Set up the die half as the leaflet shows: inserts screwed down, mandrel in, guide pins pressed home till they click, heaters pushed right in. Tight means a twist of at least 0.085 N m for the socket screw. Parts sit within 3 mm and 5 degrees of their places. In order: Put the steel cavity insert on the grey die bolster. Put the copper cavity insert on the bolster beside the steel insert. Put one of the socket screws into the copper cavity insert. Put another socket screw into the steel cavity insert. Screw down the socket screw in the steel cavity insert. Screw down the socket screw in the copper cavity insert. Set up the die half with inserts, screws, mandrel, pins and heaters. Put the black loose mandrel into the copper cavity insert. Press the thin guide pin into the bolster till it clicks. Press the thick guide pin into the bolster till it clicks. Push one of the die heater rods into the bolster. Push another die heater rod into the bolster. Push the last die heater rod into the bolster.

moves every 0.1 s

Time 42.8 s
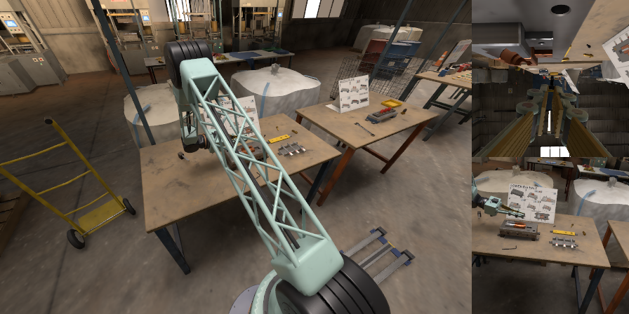C542 R511656466587519545456489589008e464534386

R495509488488488488500
R498516495494494493500
R499517498498499497500
R500511500
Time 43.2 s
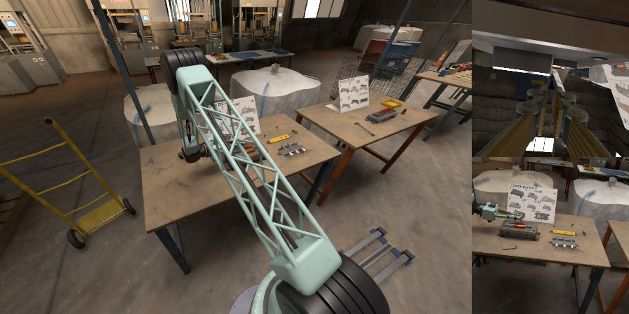C542 R510663464585515550449500586008e460538386

R500504500
hold
hold
R500500500
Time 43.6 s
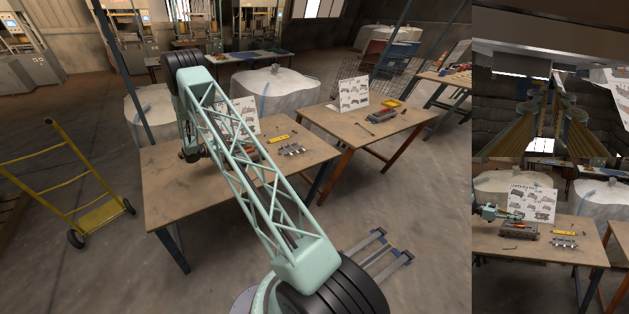C542 R510663464585515550449500586008e460539387

R500502500503500501500
R500504500506501502500
R500505500505500501500
R500504500503500500500
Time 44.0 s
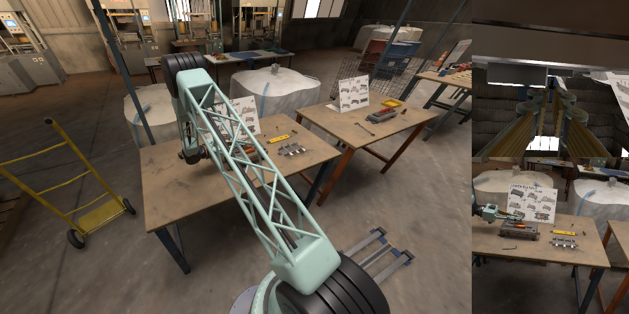C542 R510664464585514551450494586008e460541387

R500504500501500500500
R500504500
R500504500
R500504500
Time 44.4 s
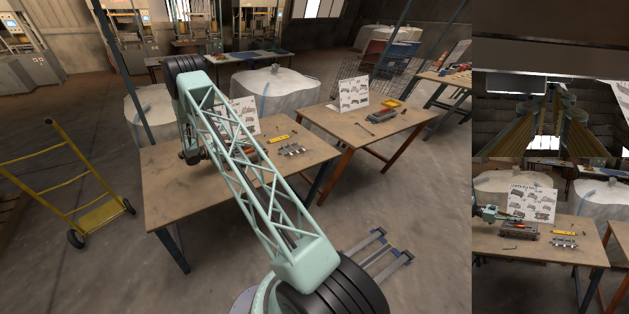C542 R510666464585513550450493586008e459543388

hold
hold
hold
R500500499500500500510
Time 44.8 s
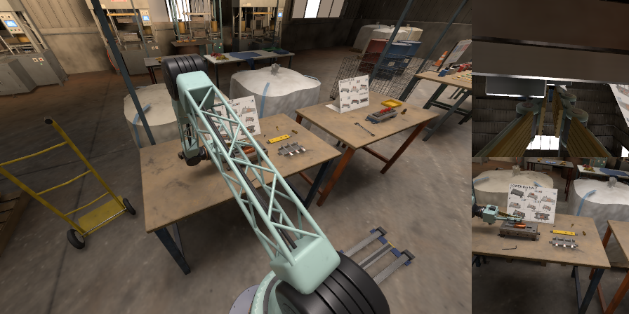C542 R510666464585514551450493586008e459543388

R500500499500500500507
hold
hold
hold
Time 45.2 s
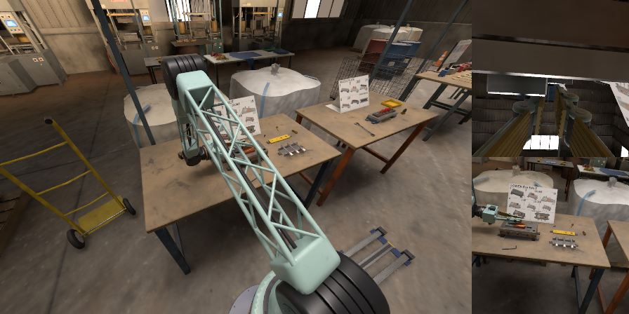C542 R510666464585513551449494586015e459543388

hold
R494494497
R489486495498502501509
R493483502491508501500
